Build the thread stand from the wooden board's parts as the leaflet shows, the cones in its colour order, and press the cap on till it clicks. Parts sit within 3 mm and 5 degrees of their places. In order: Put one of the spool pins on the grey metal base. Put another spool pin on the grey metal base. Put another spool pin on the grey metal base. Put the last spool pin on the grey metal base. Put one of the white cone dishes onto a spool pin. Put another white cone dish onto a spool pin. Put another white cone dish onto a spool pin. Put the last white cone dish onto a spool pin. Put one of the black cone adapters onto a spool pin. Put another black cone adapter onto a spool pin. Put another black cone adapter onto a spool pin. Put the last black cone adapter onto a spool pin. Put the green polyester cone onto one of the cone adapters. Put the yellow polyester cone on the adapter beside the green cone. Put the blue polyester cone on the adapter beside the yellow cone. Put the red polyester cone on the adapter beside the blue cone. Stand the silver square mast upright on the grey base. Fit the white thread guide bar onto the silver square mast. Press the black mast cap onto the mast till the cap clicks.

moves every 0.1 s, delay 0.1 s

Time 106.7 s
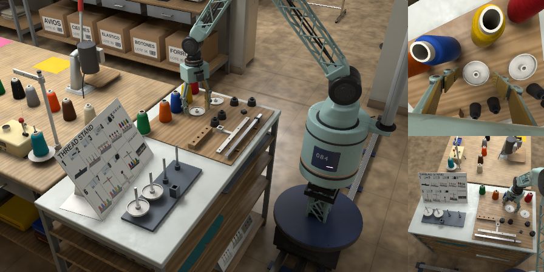C536 R491781702505600493586500551102e556602690

R500500500500500500460
R500500500500500500460
R500500500500500500490
R500494500500500500490
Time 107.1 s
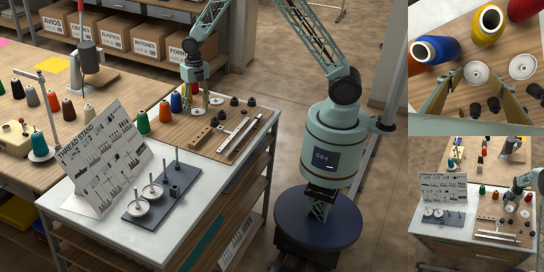C536 R491781702505600493586500551082e557602690

R500484500500500500490
R499475492
R495470479500502500500
R492473465500504499500
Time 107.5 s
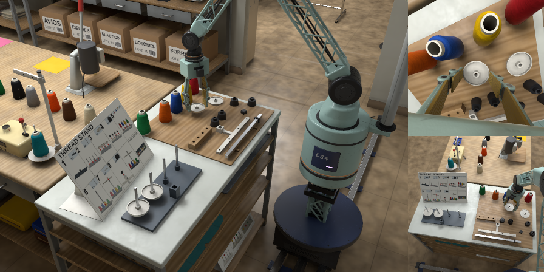C536 R490771697504600493587500550081e563597686

R490480455500504499500
R489486451499505499500
R489488450499505500500
R488488450498505500500
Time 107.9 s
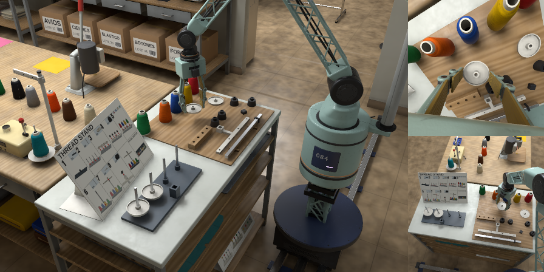C536 R486763677504600494590499543081e564594674

R489487450498505500500
R489487450498505500500
R489487449498505501500
R489487450498505501500
